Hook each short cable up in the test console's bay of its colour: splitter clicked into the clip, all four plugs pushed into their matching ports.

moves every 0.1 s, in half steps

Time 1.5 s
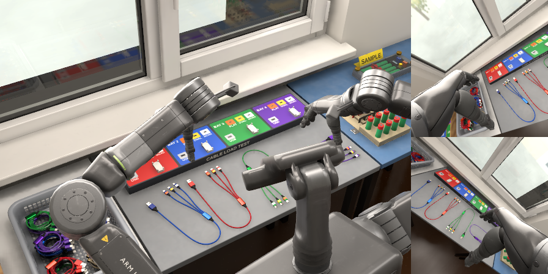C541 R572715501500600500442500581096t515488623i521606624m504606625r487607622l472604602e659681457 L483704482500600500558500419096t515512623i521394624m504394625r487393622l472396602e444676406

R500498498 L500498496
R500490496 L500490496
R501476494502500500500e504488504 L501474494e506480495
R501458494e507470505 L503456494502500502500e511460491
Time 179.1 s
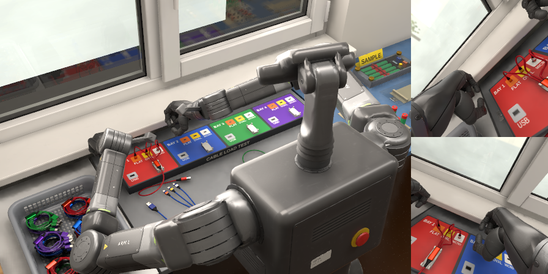C541 R474762560461592497450482585003t517534606i518559607m506544574r490541566l478539559e579694545 L429769535485598512538516409006t518468606i518438608m506456574r490460566l479461560e441741430

R500502502
R500502502502500502500
R500502500
R502502500500500502500
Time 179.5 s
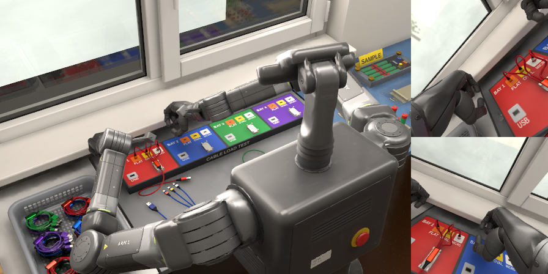C541 R473763561460592498450480584005t517533607i518562608m506544574r490540566l478539560e579695545 L429769535485598512538516409006t518468606i518438608m506456574r490460566l479461560e441741430

R502500502500500502500
R500504500502500502500
R491518495e486514495
R483534488e475524492
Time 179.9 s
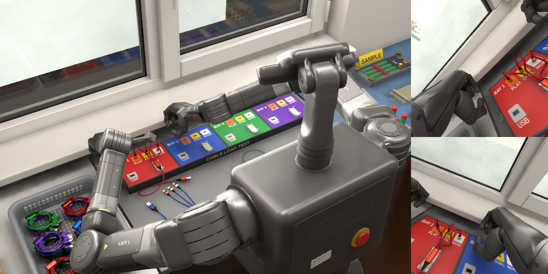C541 R473765561459591499450479584005t517533607i518562608m506544574r490540566l478539560e578697544 L429769535485598512538516409006t518468606i518438608m506456574r490460566l479461560e441741430

R476544482e469534489
R474546482e466538485
R476532482500500502500e471528487
R478518482
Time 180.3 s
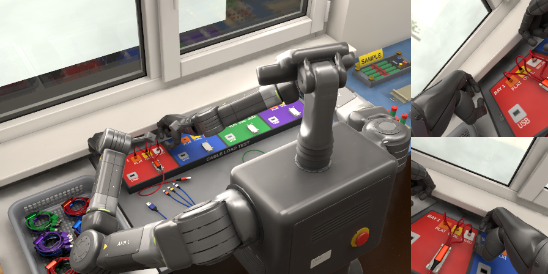C541 R468773558459591499450479584005t517533607i518562608m506544574r490540566l478539560e572703542 L429769535485598512538516409006t518468606i518438608m506456574r490460566l479461560e441741430

R480510484
R481506486500500500500
R489502491
hold
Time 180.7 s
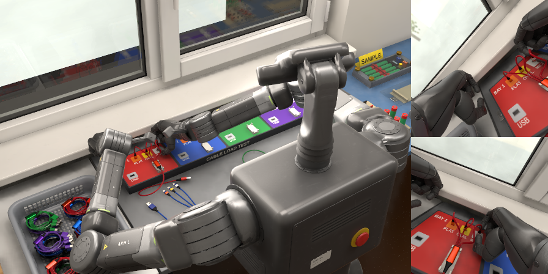C541 R463776555459591499450479584005t517533607i518562608m506544574r490540566l478539560e568706540 L429769535485598512538516409006t518468606i518438608m506456574r490460566l479461560e441741430

hold
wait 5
R502498500t500505500i500495500
R502500500
Ri500495500
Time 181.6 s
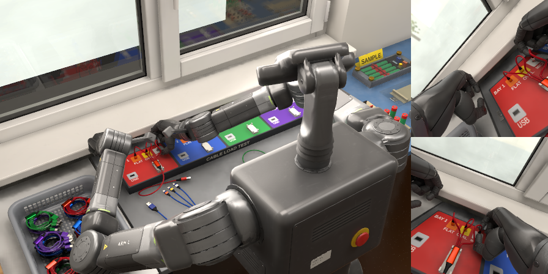C541 R463776555459591499450479584000t517536607i518558608m506544574r490540566l478539560e568706540 L429769535485598512538516409006t518468606i518438608m506456574r490460566l479461560e441741430

R500500498i500495500
Ri501495500
Rt500497499i500499499
Rt501500498i501498498m500500499r500500499l501500499
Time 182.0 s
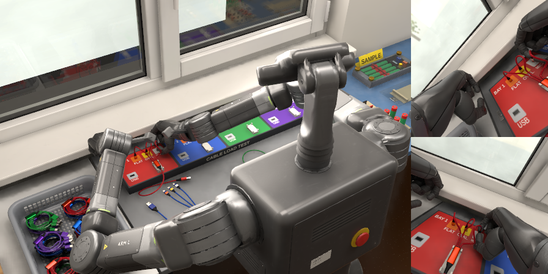C541 R463776555459591499450479584000t517536607i519555608m507544574r490540566l478539560e567706540 L429769535485598512538516409006t518468606i518438608m506456574r490460566l479461560e441741430

Rt501504496i501496496m500500497r500500497l501500497
Rt501506496i501494496
Rt501505497m500500497r500500497
Rt501506498i501494498m500500497r500500497l501500498
